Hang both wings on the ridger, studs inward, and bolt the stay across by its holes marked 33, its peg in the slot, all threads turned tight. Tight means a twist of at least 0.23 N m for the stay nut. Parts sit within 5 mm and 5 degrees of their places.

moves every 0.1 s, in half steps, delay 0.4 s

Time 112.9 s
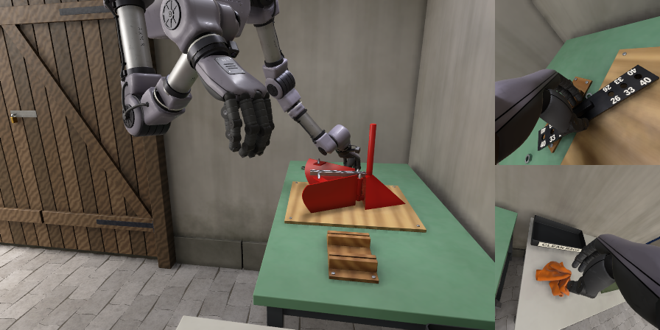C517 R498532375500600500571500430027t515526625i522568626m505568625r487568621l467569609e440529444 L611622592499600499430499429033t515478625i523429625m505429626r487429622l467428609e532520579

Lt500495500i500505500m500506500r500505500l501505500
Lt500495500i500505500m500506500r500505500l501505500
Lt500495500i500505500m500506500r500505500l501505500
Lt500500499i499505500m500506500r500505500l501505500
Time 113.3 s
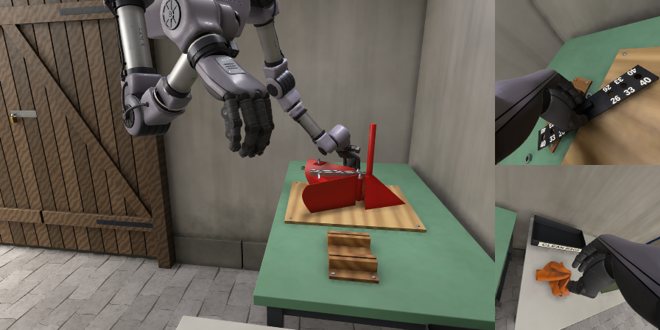C517 R498532375500600500571500430027t515526625i522568626m505568625r487568621l467569609e440529444 L611622592499600499430499429019t515470625i522435625m505437626r488435622l468435609e532520579

Lt500500499i499505500m500501499r500505500l501505500
Li499506500r500505500l501505500
Lt500497500i500501500m500503499r501506500l501505500
Lt502483495i499508497m500507498l501504500
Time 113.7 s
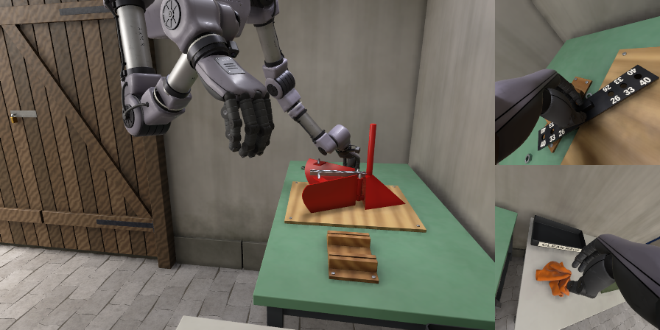C517 R498532375500600500571500430027t515526625i522568626m505568625r487568621l467569609e440529444 L611622592499600499429499429009t515467625i521442626m505443626r488442622l469441609e532520579

Lt504468487i499514493m500510496r500504498
Lt504468486i499515493r500505498
Lt503472488i499514494
Lr500504498
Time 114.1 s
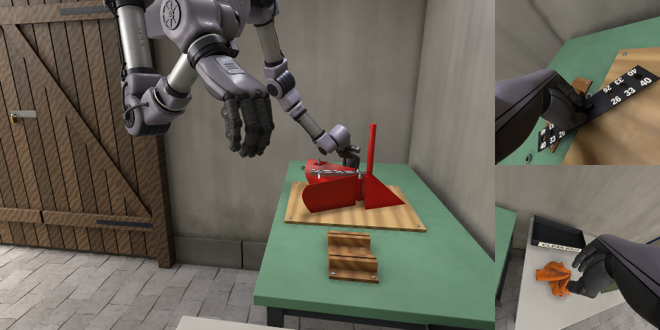C517 R498532375500600500571500430027t515526625i522568626m505568625r487568621l467569609e440529444 L611622592499600499430499429009t515469625i521445626m505444626r489447622l471447609e532520579

Li499515493r500504498
Lm500510495
hold
Lt502479492i499511495m500507496r500503499
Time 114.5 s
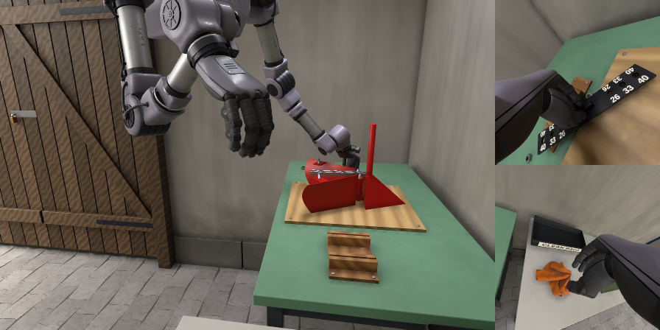C517 R498532375500600500571500430027t515526625i522568626m505568625r487568621l467569609e440529444 L611622592499600499429499429006t515466624i521444626m505445626r489448622l471449609e532520579

L500498500t501493498i500504499m500503499r500501500
L500496500t500501500i500500501m500499500r500499500
Li500499500l500499500
L502496501m500499500r500499500l500498500
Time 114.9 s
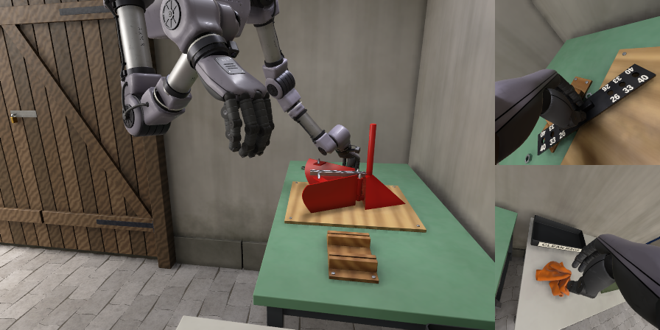C517 R498532375500600500571500430027t515526625i522568626m505568625r487568621l467569609e440529444 L611622592499600499429499429006t515466624i521444625m505445626r489449622l471449609e532520579

L500498500499496502500t500500499i500499499m500499500r500499500
L498500499499492502500t500502500i500497500m500497500r500497500l499496500
L499502497499494502500t500505500i501493500m500493500r499492500l498493500
L499502497499496502500t500504500i500495500m500494499r499490500
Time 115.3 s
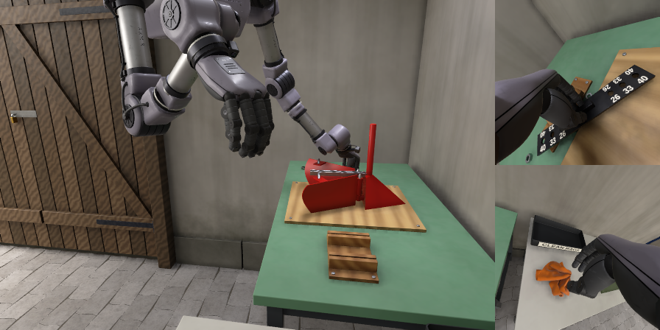C517 R498532375500600500571500430027t515526625i522568626m505568625r487568621l467569609e440529444 L611621592499600499429499429010t515468624i521443626m505443626r489447622l471449609e531520579

L500502500t500501500l498492500
Lt500498500m500499500l499494500
hold
hold
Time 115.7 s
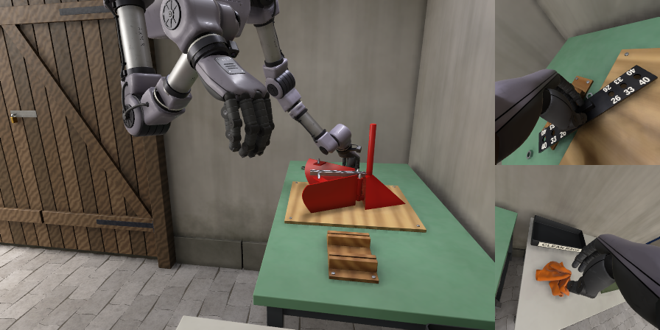C517 R498532375500600500571500430027t515526625i522568626m505568625r487568621l467569609e440529444 L611621591498600499432498426018t515471624i522438626m505438626r488442622l470443609e532520578

Lt500497500i500504500m500504500r500505500l501504500
Lt500495500i499506500m500506500r501506500l501505500
Li499506500m500506500r501506499l501505500
Lt500496500i499506500m500506500r501506499l501505500
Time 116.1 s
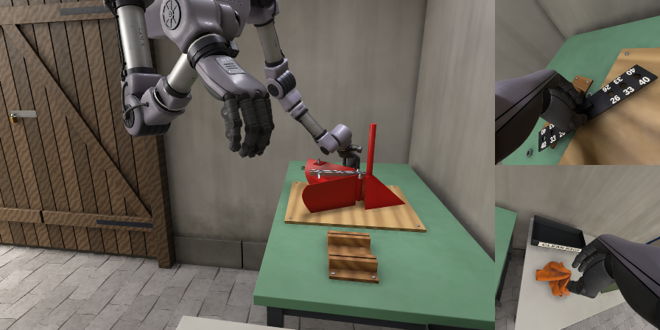C517 R498532375500600500571500430027t515526625i522568626m505568625r487568621l467569609e440529444 L611622591498600499433497426019t515470624i522437626m505436626r488436622l468436609e532520578

Lt500501500m500506500r501506500l501505500
Lt500493498i500505498m500502498r500505500l501506500
Lt502477491i499511495m500505496
Lt504463483i499516492m500507495r500504498
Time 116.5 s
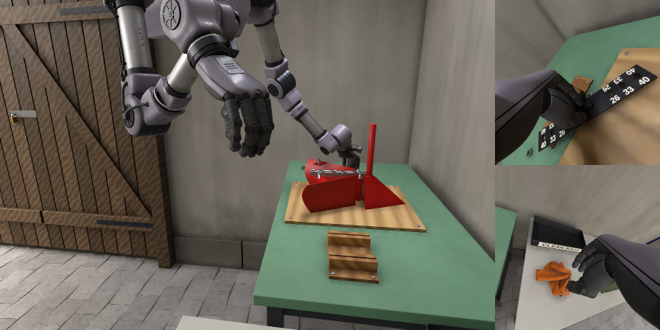C517 R498532375500600500571500430027t515526625i522568626m505568625r487568621l467569609e440529444 L611622591498600499433497426010t515467625i521442626m505442626r488443622l469441609e532520578

Lt505462480i498519490m500509495r500506497
Lt505463481i498521490m500510495
Lt505465482m500511495
hold
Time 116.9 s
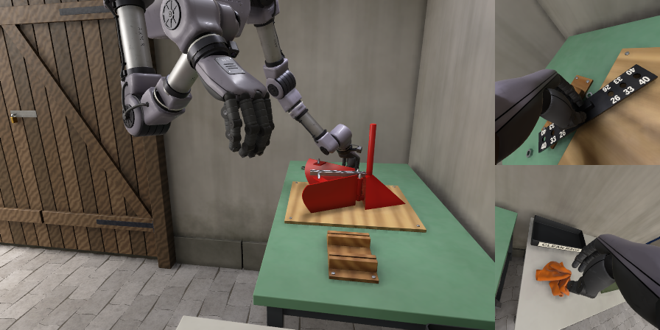C517 R498532375500600500571500430027t515526625i522568626m505568625r487568621l467569609e440529444 L611622591498600499433497426006t515465624i521444625m505444625r489447622l471448609e532520578

Lr500505498
L500496500
L500492500
L502482501
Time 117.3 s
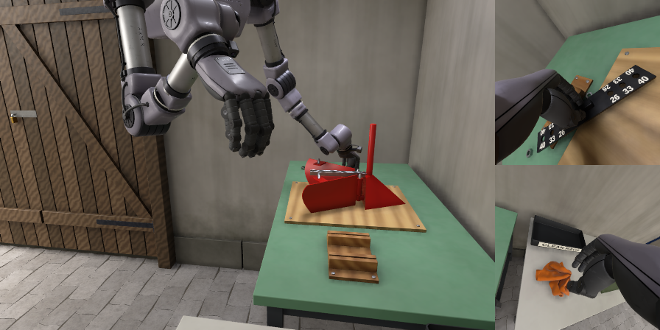C517 R498532375500600500571500430027t515526625i522568626m505568625r487568621l467569609e440529444 L611622591498600499433497426005t515464623i521443625m505443625r489447621l471448609e532520578

L504466502
L497450501500502500500
L487436500500504500500
L475424501500510500500
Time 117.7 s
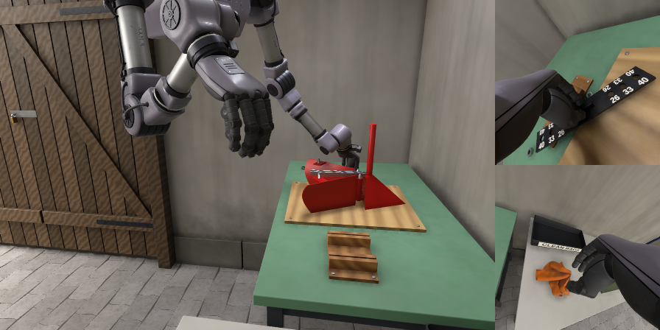C517 R498532375499600500571500430027t515526625i522568626m505568625r487568621l467569609e440529444 L610621591498600499433497426005t515464623i521443626m505443625r489448621l471448609e532520579

L463418502500516500500
L453418502500518500500
L445414500500522500500
L442420492498526499500
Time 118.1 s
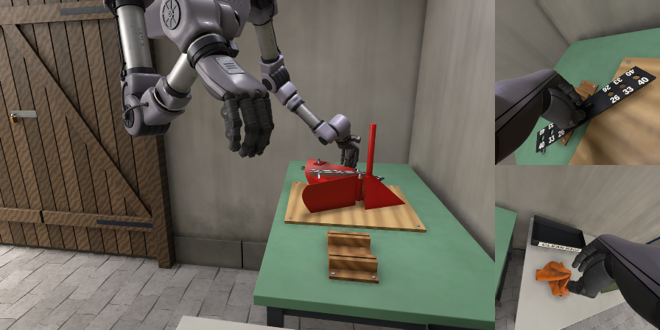C517 R498532375500600500571500430027t515526625i522568626m505568625r487568621l467569609e440529444 L608607591498600499430498428005t515464623i521443626m505443625r489449621l471448609e526512595

L443432481498530499500
L448454460500534500500
L452474439500542500500
L457494424498546499500
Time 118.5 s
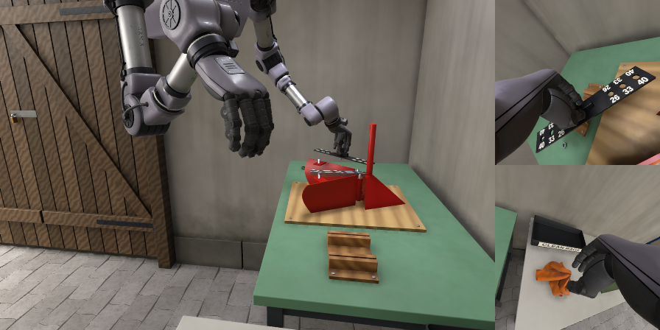C517 R498532375500600500571500430027t515526625i522568626m505568625r487568621l467569609e440529444 L598591591499600500421499439005t515464623i521443626m505443625r489449621l471448609e523498610

L459504416498548499500
L460508407498550499500
L459510405498552499500i498523489m500512494
L463508411498548499500
